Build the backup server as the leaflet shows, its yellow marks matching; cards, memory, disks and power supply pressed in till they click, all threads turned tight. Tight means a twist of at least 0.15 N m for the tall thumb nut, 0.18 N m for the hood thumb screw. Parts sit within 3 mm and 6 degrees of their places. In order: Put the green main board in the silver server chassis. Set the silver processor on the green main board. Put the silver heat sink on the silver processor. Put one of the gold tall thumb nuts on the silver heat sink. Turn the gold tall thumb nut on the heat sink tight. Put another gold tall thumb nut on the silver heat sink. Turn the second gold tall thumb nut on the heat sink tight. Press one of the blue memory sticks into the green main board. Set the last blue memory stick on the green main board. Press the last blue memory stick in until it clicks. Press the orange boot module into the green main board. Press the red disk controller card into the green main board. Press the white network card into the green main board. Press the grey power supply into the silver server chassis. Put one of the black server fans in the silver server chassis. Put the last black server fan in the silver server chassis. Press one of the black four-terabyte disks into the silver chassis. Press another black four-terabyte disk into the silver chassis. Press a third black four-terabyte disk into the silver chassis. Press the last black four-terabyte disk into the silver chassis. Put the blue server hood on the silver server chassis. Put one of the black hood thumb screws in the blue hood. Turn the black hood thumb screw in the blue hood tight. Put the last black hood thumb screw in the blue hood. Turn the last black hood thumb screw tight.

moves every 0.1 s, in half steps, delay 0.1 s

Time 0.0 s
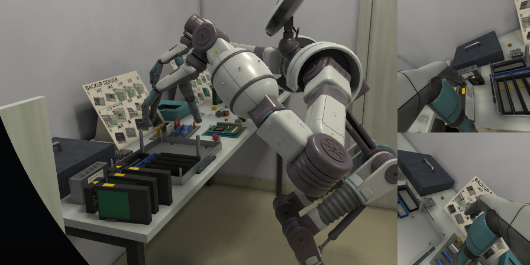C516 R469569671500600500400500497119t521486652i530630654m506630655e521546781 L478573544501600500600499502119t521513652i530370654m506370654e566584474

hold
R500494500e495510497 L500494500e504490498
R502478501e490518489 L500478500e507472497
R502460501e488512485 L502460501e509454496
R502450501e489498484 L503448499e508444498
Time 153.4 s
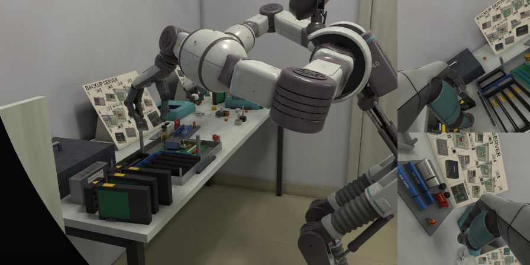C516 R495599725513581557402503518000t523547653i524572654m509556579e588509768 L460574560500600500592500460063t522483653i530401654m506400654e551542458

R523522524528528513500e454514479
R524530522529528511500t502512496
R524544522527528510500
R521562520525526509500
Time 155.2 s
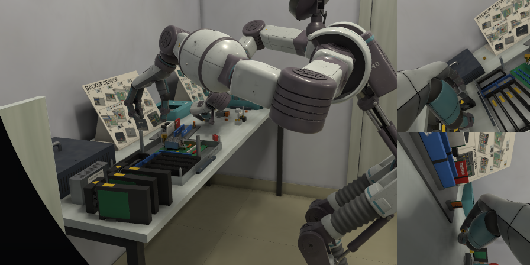C516 R502625732522565572412482543000t522547653i524572654m509556579e568528761 L460574560500600500592500460063t522483653i530401654m506400654e551542458

R503510499
hold
hold
hold
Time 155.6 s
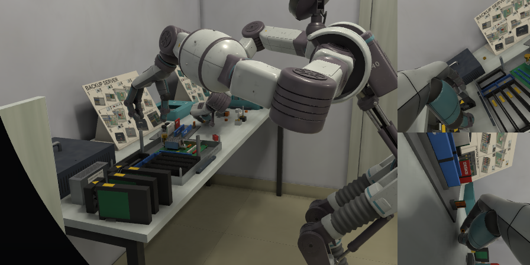C516 R503627732522565572412482543000t522547653i524572654m509556579e568530760 L460573560500600500592500460063t522483653i530401654m506400654e551542458

Rt502509497i501490497
Rt501503499i501497499
Rt500499500i500501500
hold
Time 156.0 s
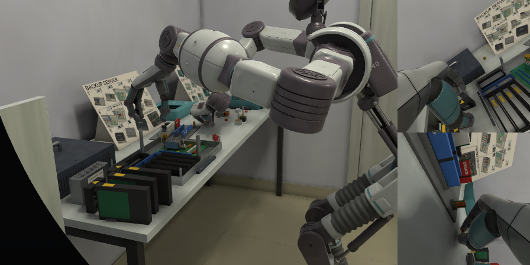C516 R503627732522565572412482543000t522546653i524572655m509556579e568530760 L460573560500600500592500460063t522483653i530401654m506400654e551542458

Rt500499500
Ri500501500
Rt500497500i499503500
Rt500496500i499504500
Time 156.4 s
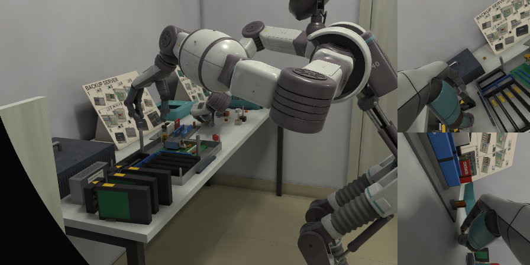C516 R503627732522565572412482543000t522544653i524574655m509556579e568530760 L460573560500600500592500460063t522483653i530401654m506400654e551542458

Rt500495500m500500501
Rt500496500m500498505
Rm500496507
Rt500498500m500500506
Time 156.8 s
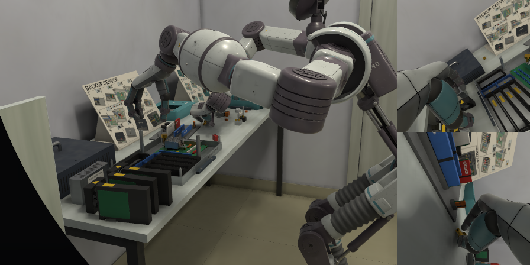C516 R503627732522565572412482543007t522540653i523578655m509555581e568530760 L460573560500600500592500460063t522483653i530401654m506400654e551542458

Rm500500504
Rm500500503
Rm500500503
Rm500500503
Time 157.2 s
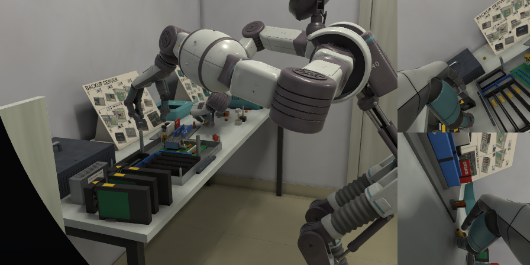C516 R503627732522565572412482543007t521538653i523578655m509553588e568530760 L460573560500600500592500460063t522483653i530401654m506400654e551542458

Rm500500503
R498498499t500497500i500503500m499500503
R498488496t500494500i499506500
R498474492t500492500i499508500m500501502
R497456489e500472496
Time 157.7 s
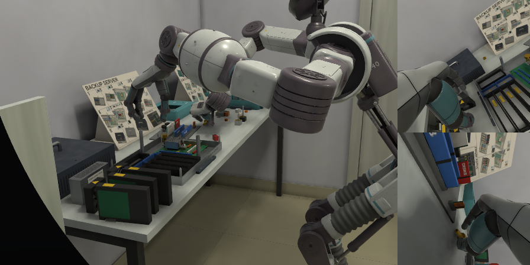C516 R502625732522565572412482543013t521534653i523582655m508554592e568529760 L460574560500600500592500460063t522483653i530401654m506400654e551542458

R497446489e502466497
R496448491e503466495
R499460494
R498476499
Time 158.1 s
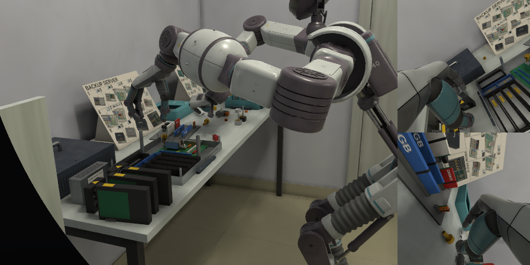C516 R502615730522565572412482543020t521530653i522586655m509554593e569523760 L460574560500600500592500460063t522483653i530401654m506400654e551542458

hold
hold
hold
R502482501497500501500
R502462504491500504500
